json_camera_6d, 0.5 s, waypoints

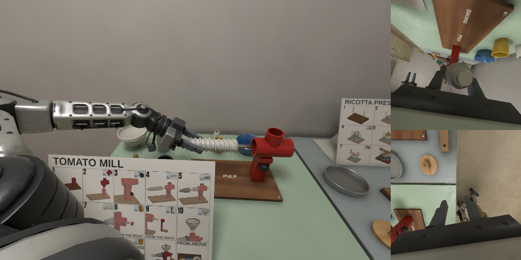R 464 177 196, 0 83 56, 18 55 -82, 41. L 13 49 523, 86 45 24, 5 -56 83, 46. Base. Head 41 34. Camera 498, 0 -83 -56
{"right": {"position": [0.464, 0.177, 0.196], "rotation": [0.984, -0.100, 0.148, 0.179, 0.548, -0.817], "gripper": 0.041}, "left": {"position": [0.013, 0.049, 0.523], "rotation": [-0.505, 0.702, 0.502, 0.053, -0.555, 0.830], "gripper": 0.046}, "base": [0.000, 0.000, 0.000], "head": [0.716, 0.592]}

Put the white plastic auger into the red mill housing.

{"right": {"position": [0.464, 0.177, 0.195], "rotation": [0.984, -0.100, 0.148, 0.179, 0.549, -0.817], "gripper": 0.041}, "left": {"position": [0.117, 0.052, 0.518], "rotation": [-0.491, 0.707, 0.509, 0.061, -0.555, 0.829], "gripper": 0.036}, "base": [0.000, 0.000, 0.000], "head": [0.716, 0.592]}
